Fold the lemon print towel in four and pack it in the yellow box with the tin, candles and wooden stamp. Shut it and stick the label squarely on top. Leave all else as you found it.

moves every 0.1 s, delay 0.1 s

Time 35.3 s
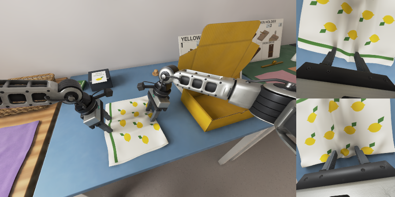C542 R502609343469595490470500596055e576551304 L459609330532594510529501404056e386533287 E503543

hold
R501506500499500500495 L499507499499500500495
hold
R500506500500500500495 L499507499499500501495
hold
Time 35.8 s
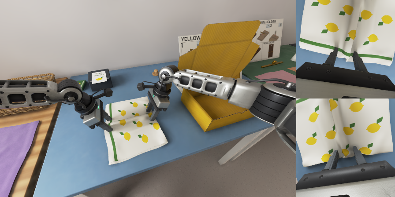C542 R502609342469594490470500595045e576551304 L460609330532594510529501404047e386533287 E503543

R501506500500500499495 L499507499499500500495
hold
R501506500499500499495 L499507499499499501495
hold
R501506500500500500495 L499507499498500500495
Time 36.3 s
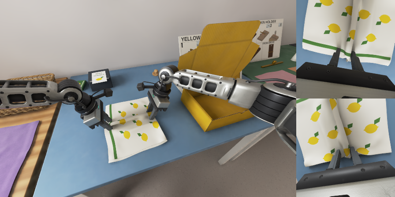C542 R502609342469595490470500595031e576551304 L460609330531594511529501404033e386533287 E503543

hold
R501506500500501499495 L499507499499500501495
L499507499499500501500
R500506500500500499495 L499507499499500500495
hold
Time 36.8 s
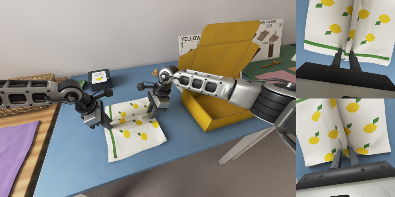C542 R502609342469595491471500596023e576551304 L460609330531594511529501404024e386533287 E503543

R501506500499500500495 L499507498498500500495
hold
R501506500500500500495 L499507498498500501495
hold
R501506500499500499497
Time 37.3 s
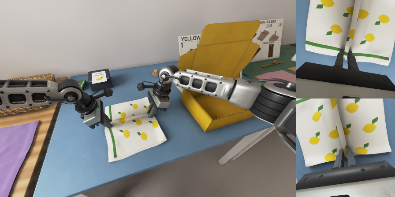C542 R502609342469594491471500596011e576551304 L460609330532594511529501404014e386533287 E503543

R501506500499500499500
R501506499500500499497 L499507498499499500496
hold
R501506499499500499497 L499507498498500501505
hold
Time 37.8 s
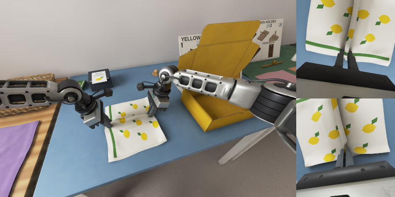C542 R501609343469595491471499596004e576551304 L460609330532594511529502404013e386533286 E503543

hold
hold
R501504499 L499504498498500500490
R501502499 L499502498
R501500499 L498500499499499500495
